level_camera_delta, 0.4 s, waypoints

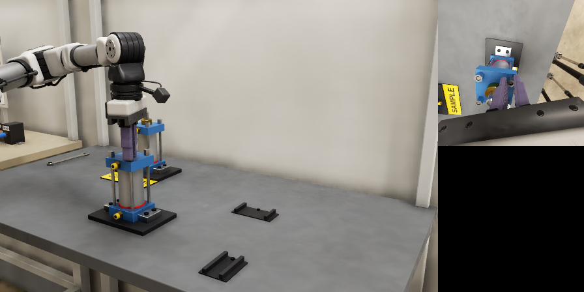R -193 260 944, 0 100 0, -18 0 -98, 12. Base. Camera 430, 0 25 97, 100 0 0

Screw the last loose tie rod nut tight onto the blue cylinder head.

R500500500500494500515 B500500500
